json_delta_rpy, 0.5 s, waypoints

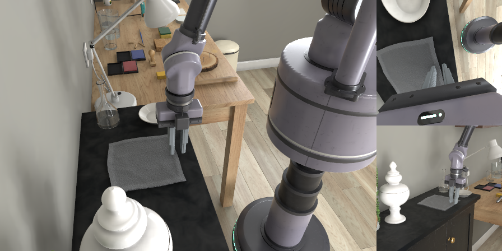R 314 360 930, 4 5 -100, -70 -71 -6, 20. Camera -26 846 1498, 41 -65 -64, -85 -53 0

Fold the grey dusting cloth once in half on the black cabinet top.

{"arm": {"position": {"x": 2.0, "y": 0.9, "z": -17.9}, "rotation": {"roll": 0.9, "pitch": -1.3, "yaw": 0.1}, "grip": 0.13}}
